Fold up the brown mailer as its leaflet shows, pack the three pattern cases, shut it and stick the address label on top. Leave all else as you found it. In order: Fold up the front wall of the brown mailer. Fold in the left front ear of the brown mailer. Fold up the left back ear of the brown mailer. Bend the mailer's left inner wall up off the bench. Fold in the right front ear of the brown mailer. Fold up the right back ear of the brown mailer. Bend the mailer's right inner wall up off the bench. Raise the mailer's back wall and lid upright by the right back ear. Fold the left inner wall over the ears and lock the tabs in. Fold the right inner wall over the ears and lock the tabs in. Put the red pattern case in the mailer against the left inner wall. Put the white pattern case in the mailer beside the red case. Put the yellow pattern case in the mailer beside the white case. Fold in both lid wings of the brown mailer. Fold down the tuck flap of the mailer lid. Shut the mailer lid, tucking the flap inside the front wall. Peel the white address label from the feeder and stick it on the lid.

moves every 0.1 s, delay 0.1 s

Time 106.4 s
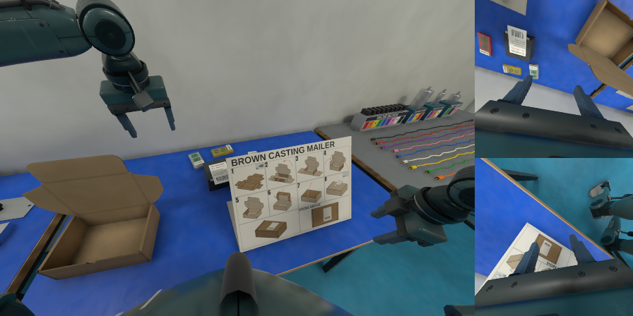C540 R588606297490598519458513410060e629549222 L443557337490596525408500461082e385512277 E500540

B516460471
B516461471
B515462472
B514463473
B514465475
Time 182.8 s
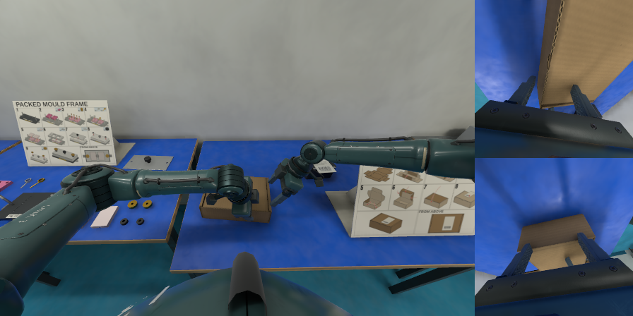C540 R527621337456590504492500400090e603543289 L509624324528592527508469595070e418572302 E502540

R501503499500500498460 L500491500499500500476
R502492497500500497460 L501479501
R507483489499500497460e506483494 L505469504502500499500
R515478479499500496460 L513469507505501498500
R524484467497500495464 L529479516512502495500
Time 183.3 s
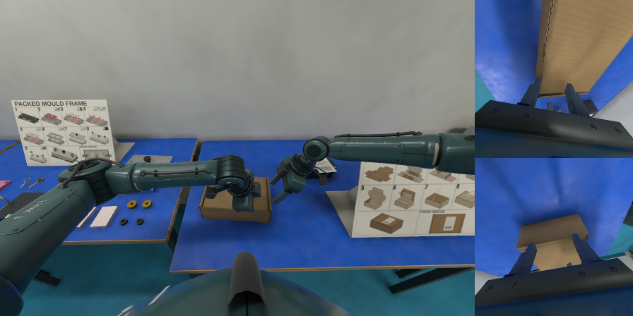C540 R529616333459591503492499400067e604539287 L510614324529591529508468594046e418569303 E502540

R530491459497500494500 L544491526518502491500
R532495456496500494500 L551497530521503490500
R532495455496500494500e525493467 L552496530522503490500
R532495455496500494500e523495465 L552495530523503489500
R531495455496500494500e523499462 L552496530523504489500
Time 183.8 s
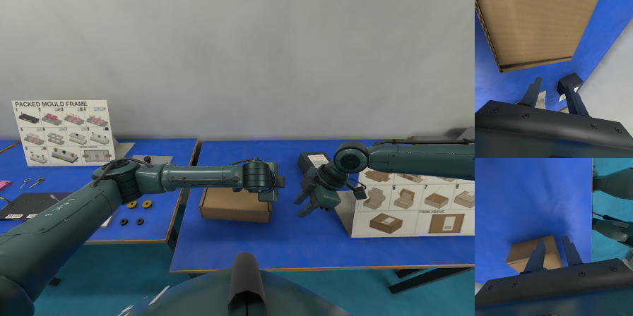C540 R544611312468595498492495400035e617534273 L533610337544572554505438579046e432571305 E502540

R530496456496499494500e522508460 L551496529522504490500
R528496459496499495500e520513459 L548495526521503490500
R523497468497500496500 L538497520517503492500
R516498478498500497500 L527498514512502494500
R508499489498500498500 L513499508507501497500
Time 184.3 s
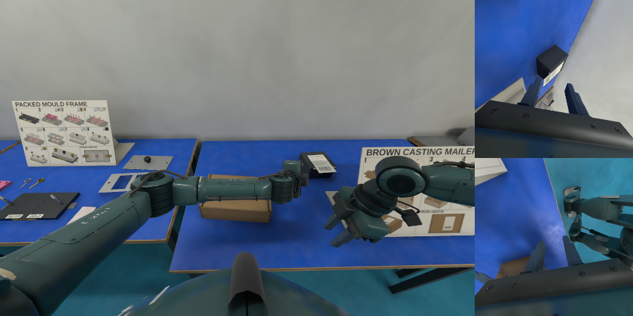C540 R558609292477597493491491401035e628537252 L556607350557542571497415553046e449577302 E502540

R503500496 L504500503
L500501501
R500500500
B500499500
B500496500
B501489500
